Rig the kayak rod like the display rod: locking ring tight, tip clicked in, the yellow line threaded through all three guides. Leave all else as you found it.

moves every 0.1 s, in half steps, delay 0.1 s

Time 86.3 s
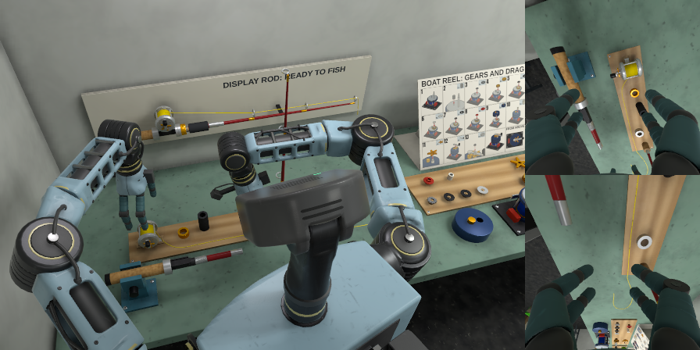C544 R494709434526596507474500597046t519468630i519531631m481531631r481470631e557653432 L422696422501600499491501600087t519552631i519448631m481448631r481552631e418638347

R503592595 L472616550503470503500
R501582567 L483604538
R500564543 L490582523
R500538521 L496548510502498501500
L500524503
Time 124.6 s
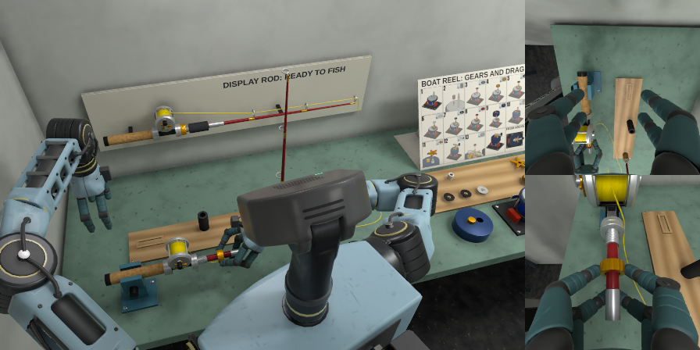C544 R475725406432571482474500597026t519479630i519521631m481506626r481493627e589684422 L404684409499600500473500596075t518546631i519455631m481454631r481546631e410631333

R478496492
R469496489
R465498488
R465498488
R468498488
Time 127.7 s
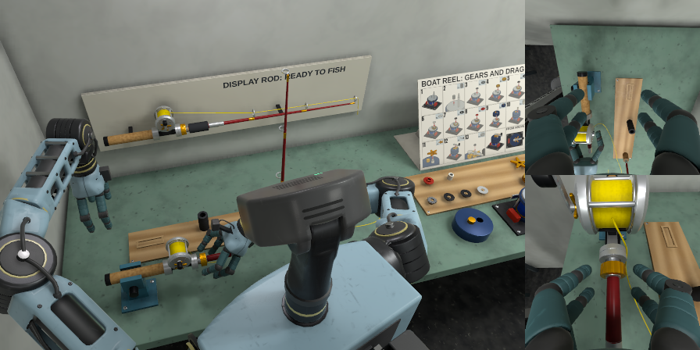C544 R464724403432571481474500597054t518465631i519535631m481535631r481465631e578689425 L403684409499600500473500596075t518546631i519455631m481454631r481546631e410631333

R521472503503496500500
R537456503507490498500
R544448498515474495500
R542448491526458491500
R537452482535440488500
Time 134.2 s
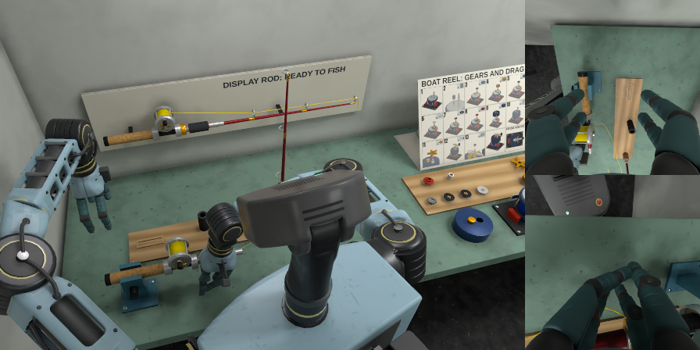C544 R467728393482598496405481474000t518520624i519530640m481511640r481490640e545677429 L403684409499600500473500596075t518546631i519455631m481454631r481546631e410631333

R497426495i500489498
R502466486i500489499
R506520484t500508494m500500501
R509562487
R511590491i500489499
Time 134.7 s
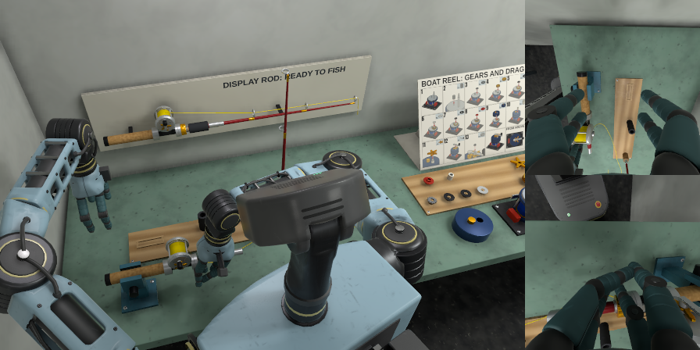C544 R466724392482598495405481474000t518521624i519530640m481511640r481490640e544675429 L403684410500600500473500596075t518546631i519455631m481454631r481546631e410631333

R508594497
R503568508m500501500
R500528518t500508494i500489498
R496474517m500500499
R495432512i500489499m500497499
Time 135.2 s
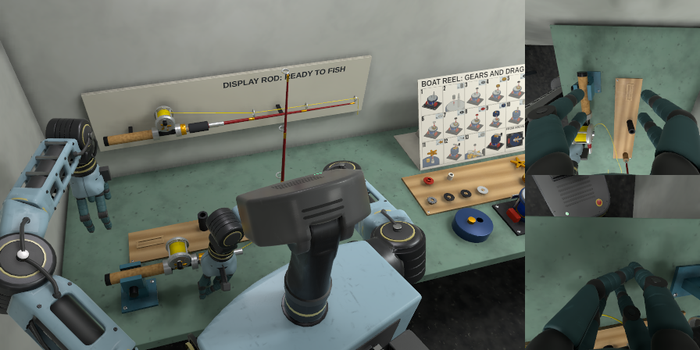C544 R467735393482598495405481474000t518522624i519531639m481511640r481490640e546680428 L403684409499600500473500596075t518546631i519455631m481454631r481546631e410631333

R493404508m500498499e489454509
R493400505m500502500
R500426494i500488500m500502500
R506466487t500506493m500501500
R510520485t500507494
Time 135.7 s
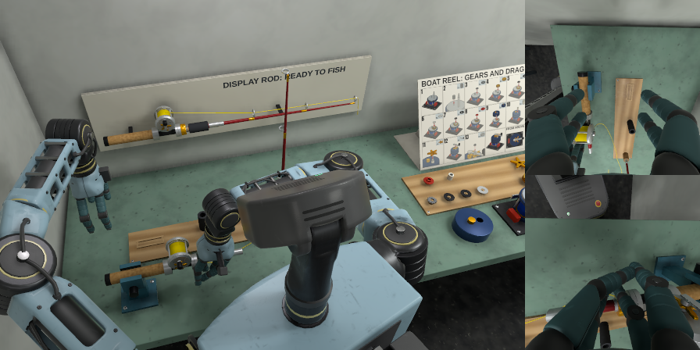C544 R466720393481598495405481474000t518522624i519531640m481509639r481490640e544673430 L403684409500600500473500596075t518546631i519455631m481454631r481546631e410631333

R509562487m500502501
R506590490m500501501
R504594495i500489499
R501568508
R498528517
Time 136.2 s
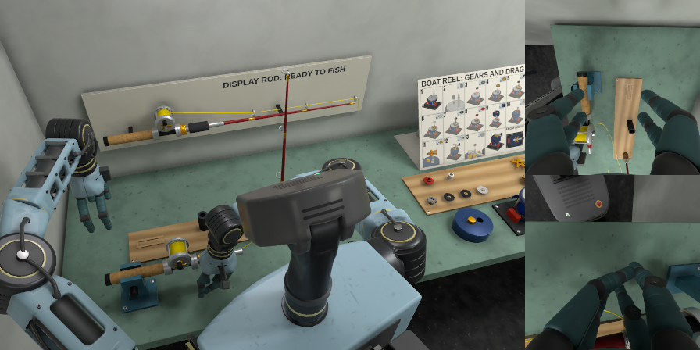C544 R467735392482598495405481474000t518521624i519531640m481510640r481490640e545680428 L403684409499600500473500596075t518546631i519455631m481454631r481546631e410631333

R497474519m500501500
R498432511t500507494i500488498
R498404509m500502500e495452512
R498400506t500507495
R501426496t500507494m500500499
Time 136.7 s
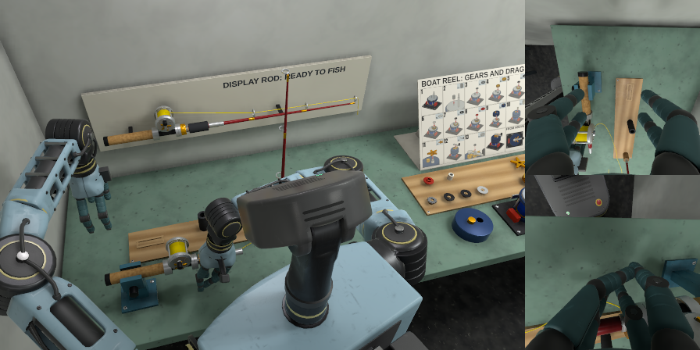C544 R466724393481598495405481474000t518522624i519531639m481511640r481490640e545675430 L403684409499600500473500596075t518546631i519455631m481454631r481546631e410631333

R503466487i500489499
R504520483i500488500
R505562485i500488500m500499500
R506590490i500488500m500500501
R504594495
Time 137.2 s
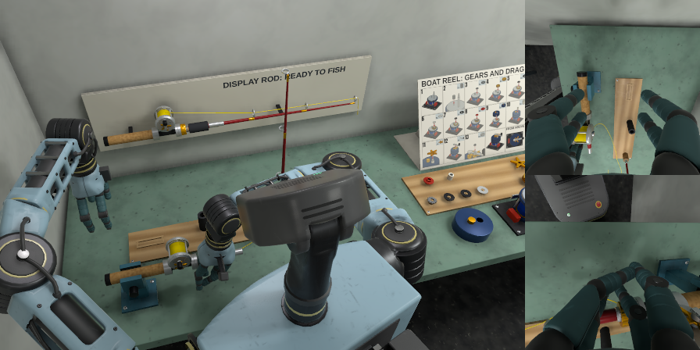C544 R467728391482598495405481474000t518522624i519531640m481510639r481490640e544677429 L403684409499600500473500596075t518546631i519455631m481454631r481546631e410631333

R502568507
R498528517
R497474519i500488499
R498432511m500502500
R498404509m500501500
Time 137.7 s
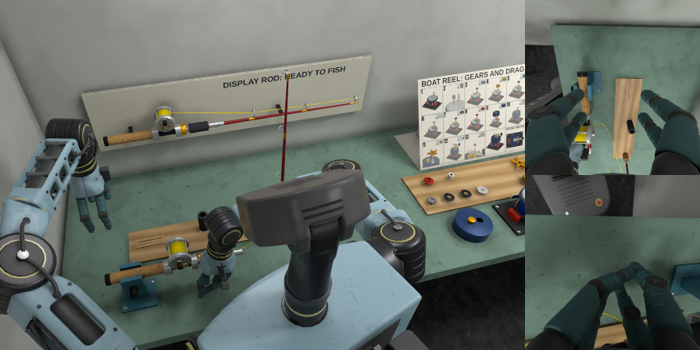C544 R466732393482598495405481474000t518522624i519531640m481511640r481490640e545679429 L403684409499600500473500596075t518546631i519455631m481454631r481546631e410631333

R498400506
R501426496t500507495m500499500e490466505
R503466487i500488498e489478501
R506520484
R505554485i500488499m500498499
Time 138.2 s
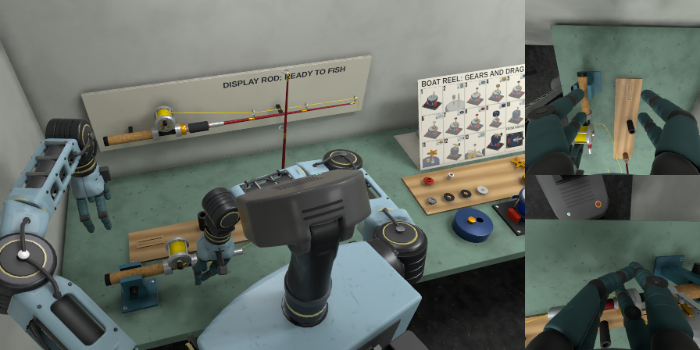C544 R466721392482598495405481474000t518522624i519531639m481510640r481490640e544673430 L403684410500600500473500596075t518546631i519455631m481454631r481546631e410631333

R505552491m500501500
R504530495t500506494m500501500
Rm500501500
Ri500488500
R501500498
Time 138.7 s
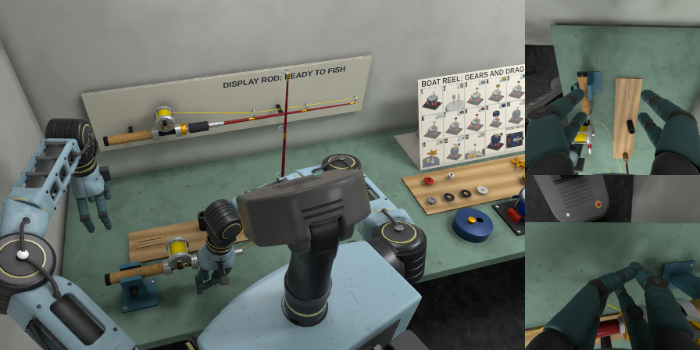C544 R467727391482598495405481474000t518522624i519531640m481510639r481490640e544676429 L403684409499600500473500596075t518546631i519455631m481454631r481546631e410631333

hold
R501520498i500488499
R503552497
R502562504
R498546514
R497500519
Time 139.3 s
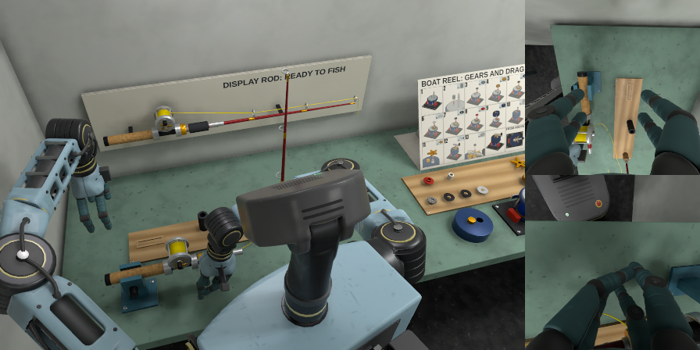C544 R466735392482598495405481474000t518522624i519531640m481510639r481490640e545680428 L403684409499600500473500596075t518546631i519455631m481454631r481546631e410631333

R498452514i500488498
R498416509t500507495
R498396509
R500412500
R502442491t500507494i500488499
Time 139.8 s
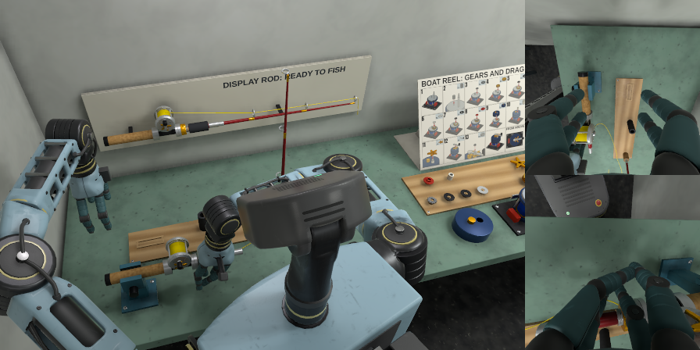C544 R466722393482598495405481474000t518522624i519531639m481510639r481490640e544675430 L403684409499600500473500596075t518546631i519455631m481454631r481546631e410631333

R505492485i500488500
R505544485e500514497
R505580488i500488500
R505598491
R504582501
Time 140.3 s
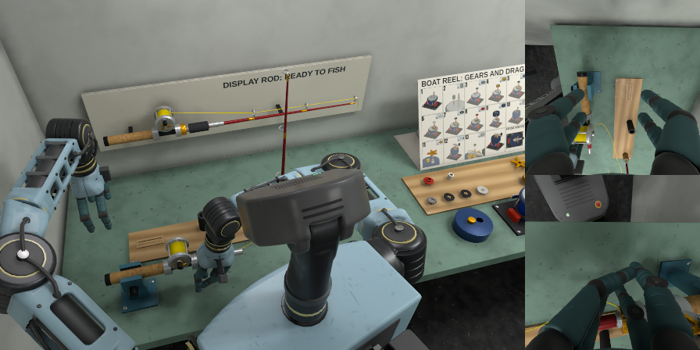C544 R466730391482598495405481474000t518522623i519532640m481510639r481490640e544677429 L403684409499600500473500596075t518546631i519455631m481454631r481546631e410631333

R501550514
R499500520
R497452516
R498416509i500488499
R498396509
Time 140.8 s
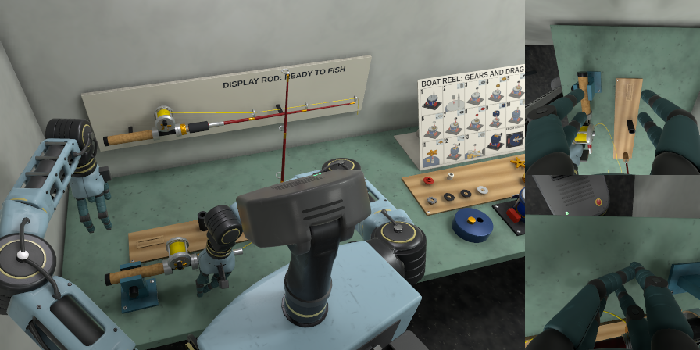C544 R466730393482598496405481474000t518522624i519532640m481510639r481490640e545677429 L403684409499600500473500596075t518546631i519455631m481454631r481546631e410631333

R499412502t500506495
R501442490i500488498
R503494484
R506542484e500514497
R506580487i500488499
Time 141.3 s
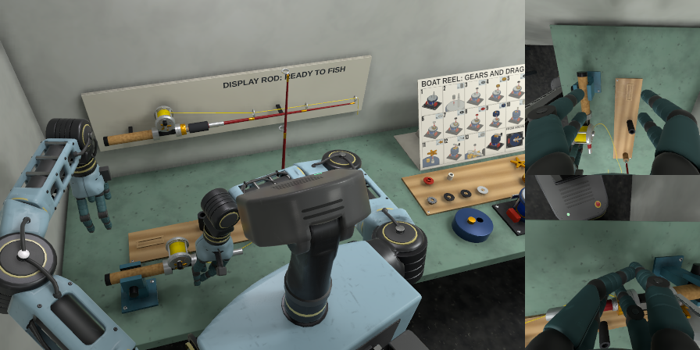C544 R466722392482598495405481474000t518522623i519531639m481510639r481490640e543674429 L403684410500600500473500596075t518546631i519455631m481454631r481546631e410631333

R507596492
R503582503
R500550516t500506494i500488500
R497500519
R498452514
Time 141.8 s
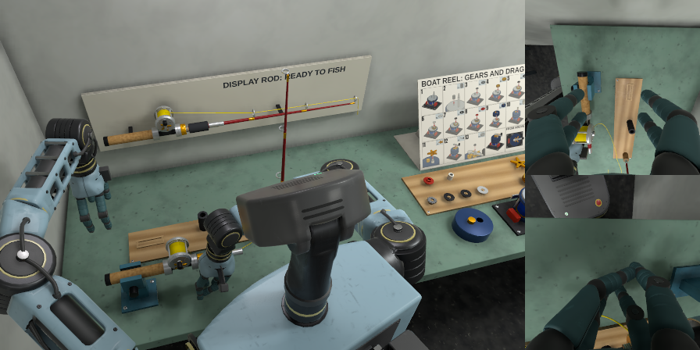C544 R466736393482598495405481474000t518522623i519531639m481510639r481490640e545680428 L403684409499600500473500596075t518546631i519455631m481454631r481546631e410631333

R498416509
R498396509
R499410502i500488499
R501442490t500507495
R503494484
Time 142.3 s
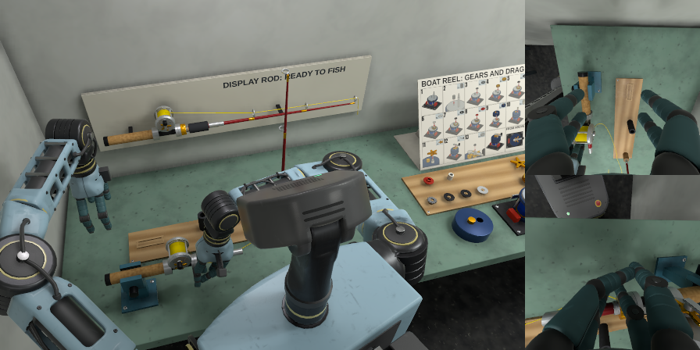C544 R465720393481598495405481474000t518522623i519531639m481510639r481490640e543673430 L403684409500600500473500596075t518546631i519455631m481454631r481546631e410631333

R506544484e500514497
R505580488
R507598492i500488498
R503582503
R501550514
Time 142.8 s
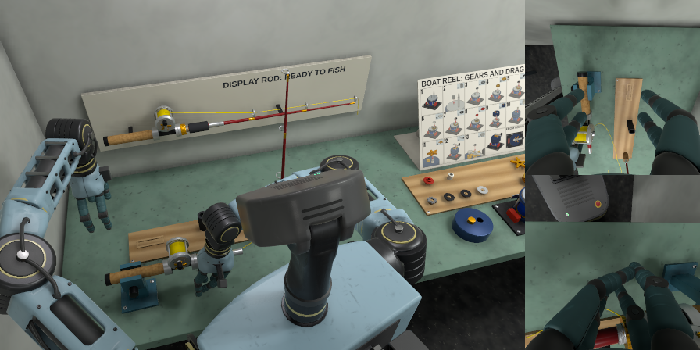C544 R466734391482598495405481474000t518522624i519531639m481510639r481490640e544679428 L403684409499600500473500596075t518546631i519455631m481454631r481546631e410631333

R497500519i500488499
R498450514
R498416509
R498396509i500488500
R499412502t501506494
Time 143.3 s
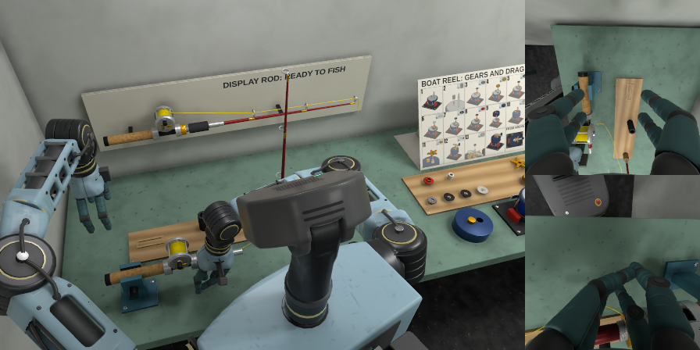C544 R465726393482598495405481474000t518523623i519532639m481510639r481490640e544675429 L403684409499600500473500596075t518546631i519455631m481454631r481546631e410631333

R501442490
R503494484
R506544484e500514497
R505580488t500507495i500488499
R507596492
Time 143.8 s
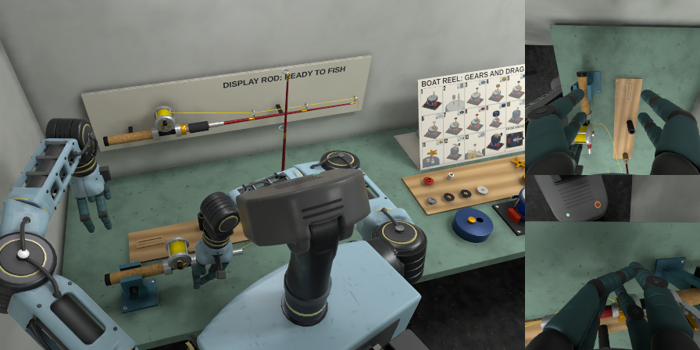C544 R465726391482598495405481474000t518522623i519531640m481510639r481490640e543675429 L403684409499600500473500596075t518546631i519455631m481454631r481546631e410631333

R503582503
R500550516
R497500519
R498450514i500488498
R498416509
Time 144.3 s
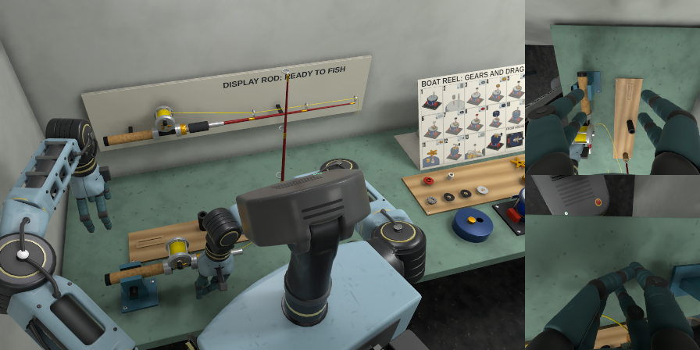C544 R465734393482598495405481474000t518522624i519531639m481510639r481490640e544678429 L403684409499600500473500596075t518546631i519455631m481454631r481546631e410631333

R498396509t500507495
R499412502t500506495
R501442490i500488499
R503494484i500487500
R506544484t500506494e500516497
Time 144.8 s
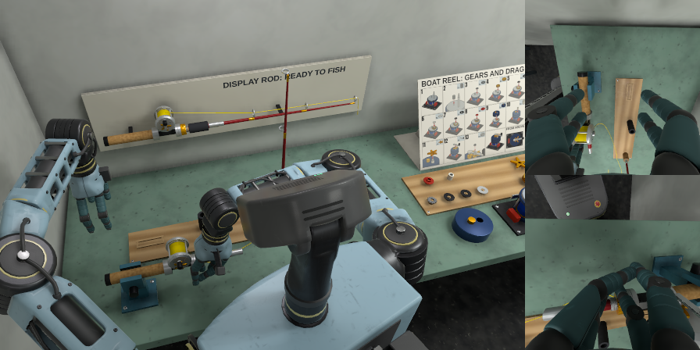C544 R465720392481598495405481474000t518523623i519532639m481510639r481490640e543673429 L403684410500600500473500596075t518546631i519455631m481454631r481546631e410631333

R506580487i500487500e502530494
R507596492t500506494
R503582503
R500550516t500506495
R497500519
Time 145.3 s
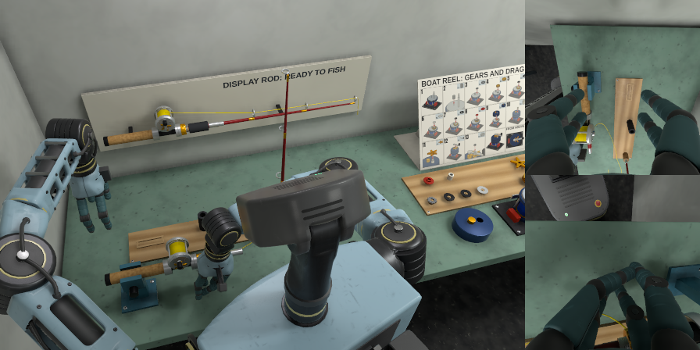C544 R465736392482598495405481474000t518522623i519532640m481510639r481490640e544679428 L403684409499600500473500596075t518546631i519455631m481454631r481546631e410631333

R498452514i500488499
R498416509
R498396509
R496410507i500488498
R498442506
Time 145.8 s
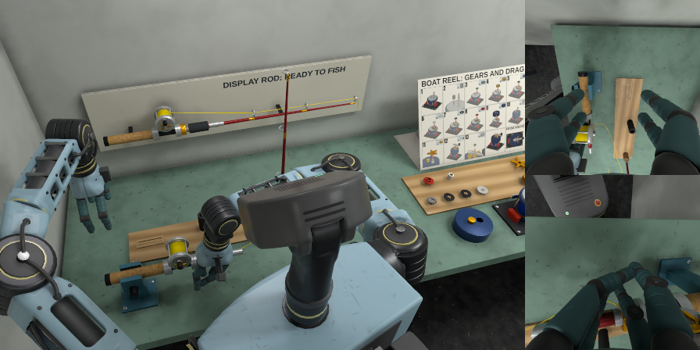C544 R465722393481598495405481474000t518522623i519531639m481509639r481490640e543674429 L403684409499600500473500596075t518546631i519455631m481454631r481546631e410631333

hold
Ri500488499
hold
Ri500488500m500501501
Ri500488500
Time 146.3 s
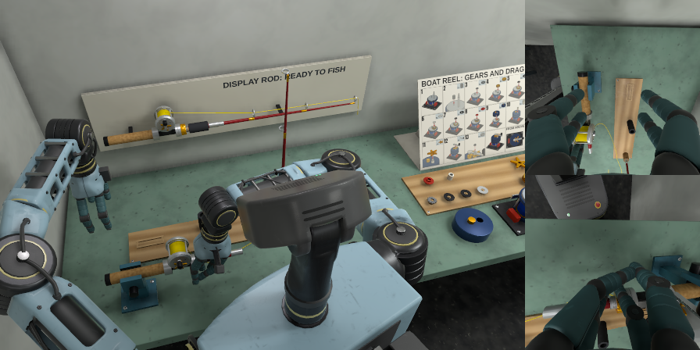C544 R464719393482598494405481474000t518522623i519531639m481510639r481490640e543673430 L403684409499600500473500596075t518546631i519455631m481454631r481546631e410631333

R502492504m500502501
R510480498i500488499m500503501
R521464494m500499500
R541444496
R557432499m500499500e538468511
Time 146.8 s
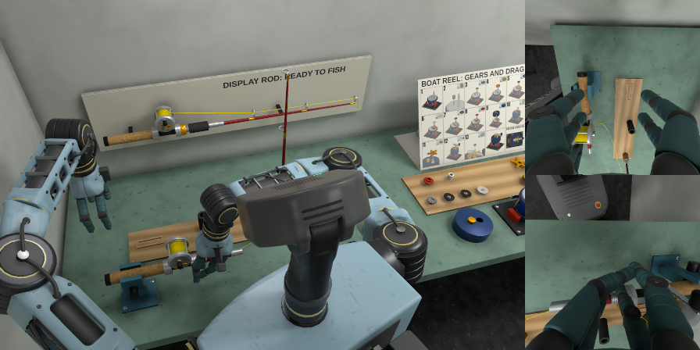C544 R467715393481598495405481474000t518522623i519531639m481510640r481490640e545671430 L403684410500600500473500596075t518546631i519455631m481454631r481546631e410631333

R559436506e545464512
R549448508e537470509
R530468508e523486504
Rt500507495i500488498e511494502
hold
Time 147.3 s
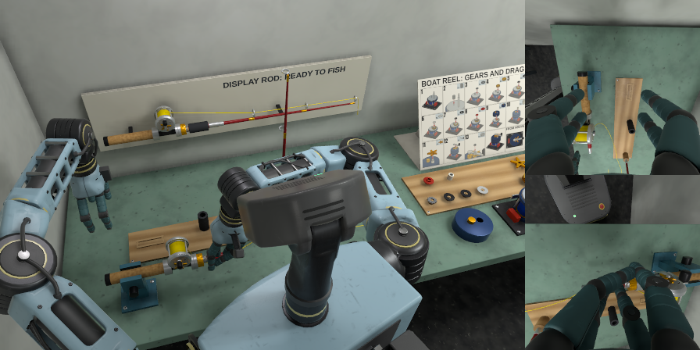C544 R475706394481598495405481474000t518522623i519531639m481510640r481490640e552666432 L404684409499600500473500596075t518546631i519455631m481454631r481546631e410631333

R503498500
Ri500488499
Ri500490500m500502500
Rt500501499i500493501m500506501r500496501
Rt500478511i500507500m500520501r500481501
Rt500448518i500526497m500539497r500461498
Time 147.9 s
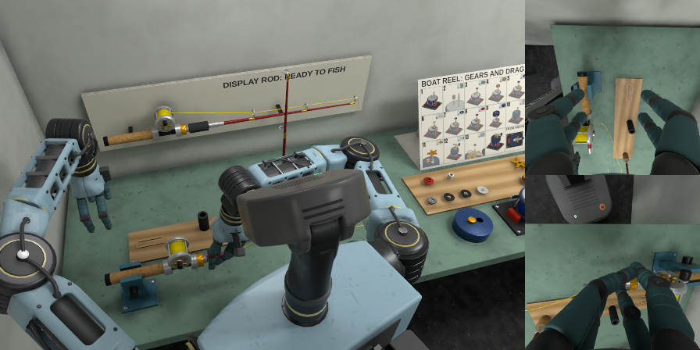C544 R476705394482598495405481474000t518520625i519533639m481515641r481485640e552666432 L403684409499600500473500596075t518546631i519455631m481454631r481546631e410631333

Rt500423511i500538491m500548492r500452492
Rt500430499i500534491m500540490r500459490
Ri500520492
Rt501476492i500507496m500512495r500487494
Rt501490496
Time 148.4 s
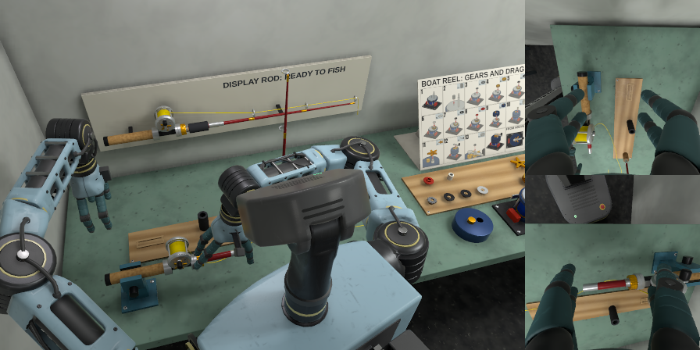C544 R476705394482598495405481474112t518436633i519570631m481564632r481436632e552666432 L403684409499600500473500596075t518546631i519455631m481454631r481546631e410631333

Rt500497499i500498500m500501499r500499499
R501500498499504502500t500512499i500487500m500489499r500511499
R502502501496510505500t500513500i500487500
R500504503492522509500i500489500m500489500r500511500
R500508506487534515500t500507499i500490500m500490500r500511500
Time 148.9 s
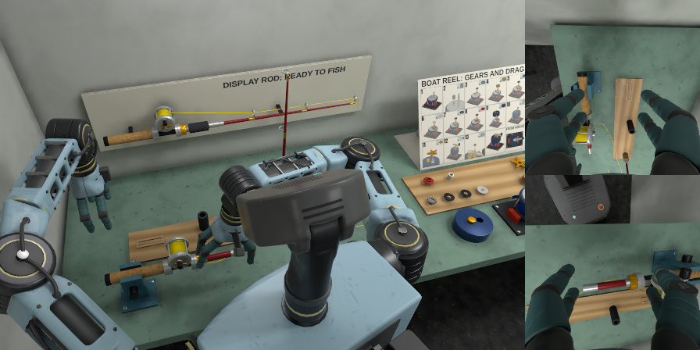C544 R475706395479598494405479479097t519444632i519557631m481555631r481445631e553666432 L403684409499600500473500596075t518546631i519455631m481454631r481546631e410631333

R501512508482544521500t500509499i500489500m500489500r500512500
R501514511479552527500t500509500i500489500m500489500r500511500
R501516511478556529500t500510500i500490500m500490500r500511500
R501516511476556527500t500511500i500489500m500489500r500511500
R499516510476556527500t500511500i500489500m500489500r500511500
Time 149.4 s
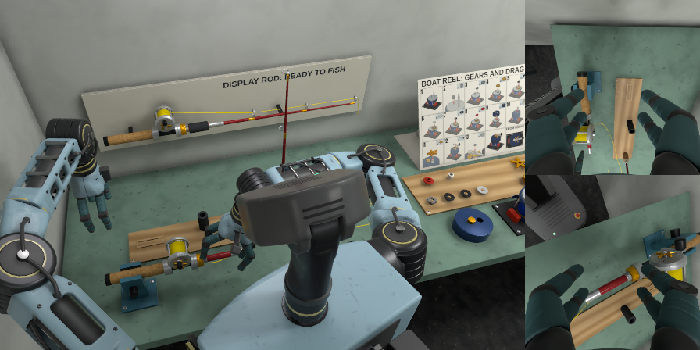C544 R475709397460591492409462517071t519457632i519544631m481541632r481460631e565672432 L404684409499600500473500596075t518546631i519455631m481454631r481546631e410631333

R499516510476556527500t500511500i500489500m500489500r500510500
R498516509478558529500t500506500i500490500m500496500r500505500
R498516509478558529500t500505500i500495500m500495500r500504500
R498516509478558529500t500501500i500499500m500499500r500501500
R498516509477556530500t500505499i500495499m500492499r500508499
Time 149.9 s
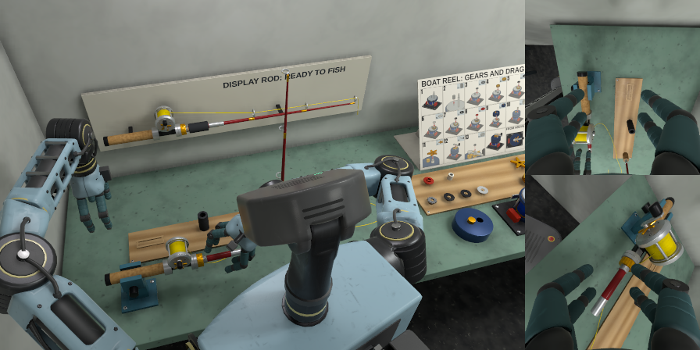C544 R473712399441581498433453557049t519468632i519533631m481532632r481469631e576678429 L404684409499600500473500596075t518546631i519455631m481454631r481546631e410631333

R498516509475556529500t500502499i500498499m500498499r500502499
R498518509476556527500t500507499i500490498m500490498r500509498
R493520508479550524500t500500501i500499500m500502500r500498500e514532483
R486522507484542521500t500499500
R478526507490530515500i500503501
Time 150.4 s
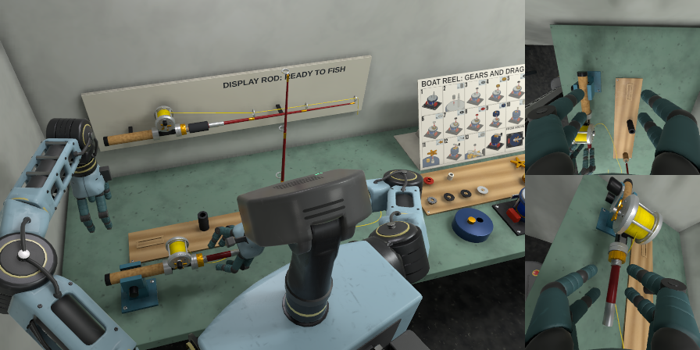C544 R472716402429569511468455583040t519471631i519528631m481527631r481473631e581685425 L404684409499600500473500596075t518546631i519455631m481454631r481546631e410631333

R471530506t500499500
R466534505497508503500
R464532505
R469528505
R477522502
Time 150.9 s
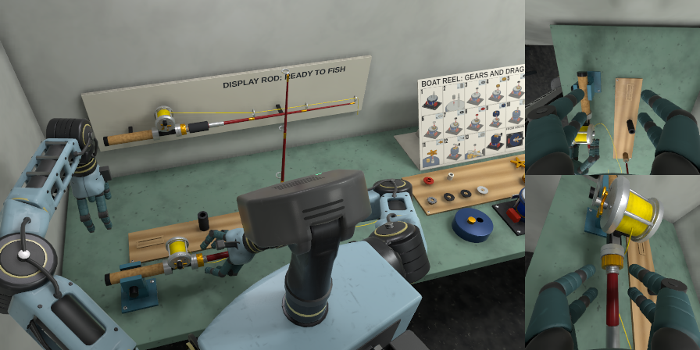C544 R465722404427567514476456587043t519470631i519529631m481530631r481470631e576691424 L403684409499600500473500596075t518546631i519455631m481454631r481546631e410631333

R486514501
hold
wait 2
Rt500501500i500499500m500499500r500501500
Rt500505500i500495500m500495500r500505500
hold
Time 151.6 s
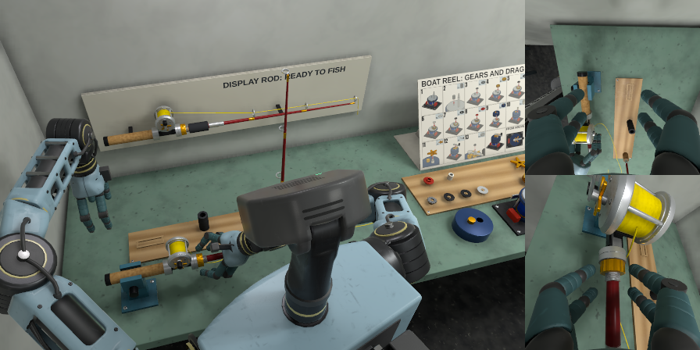C544 R463724404427567514477456587043t519470631i519529631m481530631r481471631e574693424 L403684409499600500473500596075t518546631i519455631m481454631r481546631e410631333

Rt500505500i500495500m500495500r500505500
Rt500506500i500495500m500495500r500505500
Rt500505500i500495500m500495500r500505500
Rt500505500i500495500m500495500r500505500
Rt500500499i500499500m500495500r500505500
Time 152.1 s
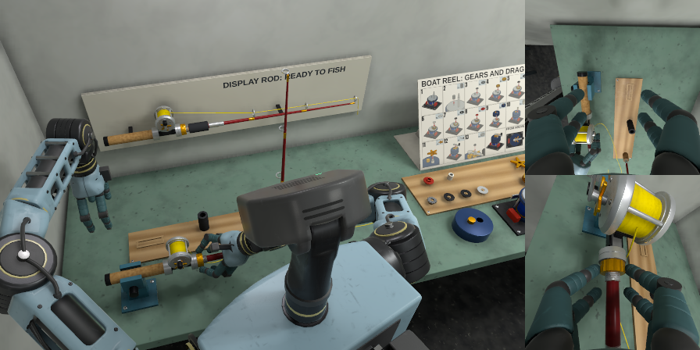C544 R463724404427567514476456587029t519478632i519523631m481522631r481478631e574693424 L403684409499600500473500596075t518546631i519455631m481454631r481546631e410631333

Rm500495500r500505500
Ri500500499m500495500r500505500
Rm500495500r500504500
Rt500499500m500495500r500504500
Rm500495500r500504500
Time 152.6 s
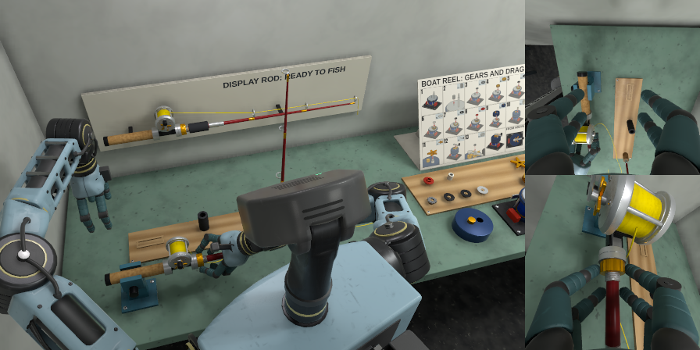C544 R463724404427567514477456587031t519477631i519524631m481516631r481484631e574693424 L403684409499600500473500596075t518546631i519455631m481454631r481546631e410631333

Rm500495500r500504500
Rm500495500r500504500
Rm500495500r500504500
Rm500495500r500504500
Rm500495500r500504500
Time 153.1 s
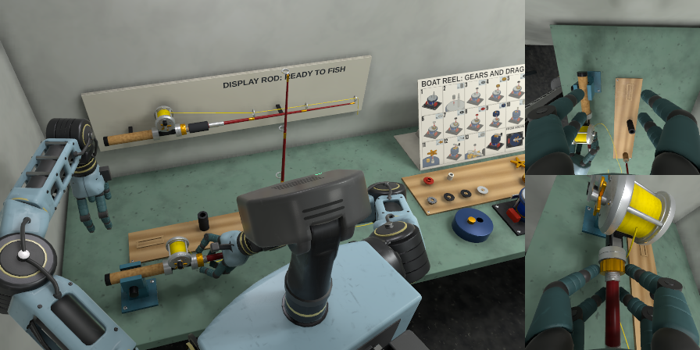C544 R463724404427567514477456587031t519476631i519524631m481509631r481490631e574693424 L403684409499600500473500596075t518546631i519455631m481454631r481546631e410631333

Rm500496500r500505500
hold
Rt500514496i500478492m500480488r500520489
Rt500527488i500460478m500464471r500535472
Rt500534481i500452465m500456456r500543457
